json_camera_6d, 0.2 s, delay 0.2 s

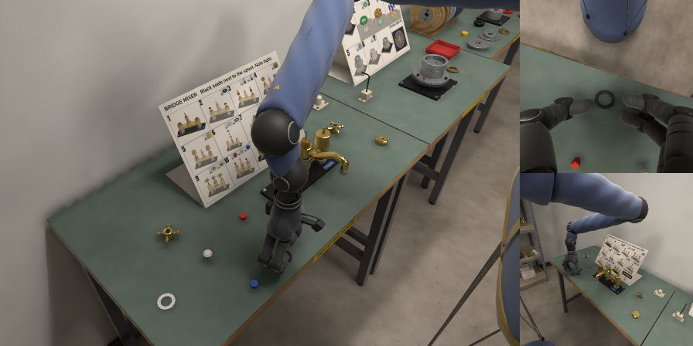R 59 193 992, 1 73 68, -49 60 -63, 47, tips 0 -35 159, 15 34 160, -15 34 160. Camera 844, 0 -73 -69
{"arm": {"position": [0.059, 0.193, 0.992], "rotation": [0.870, 0.333, -0.363, -0.493, 0.597, -0.633], "gripper": 0.047, "thumb": [0.000, -0.035, 0.159], "index": [0.015, 0.034, 0.160], "middle": [-0.015, 0.034, 0.160]}}

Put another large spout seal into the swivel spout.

{"arm": {"position": [0.060, 0.208, 1.008], "rotation": [0.870, 0.335, -0.361, -0.493, 0.596, -0.634], "gripper": 0.047, "thumb": [0.000, -0.035, 0.159], "index": [0.015, 0.034, 0.160], "middle": [-0.015, 0.034, 0.160]}}
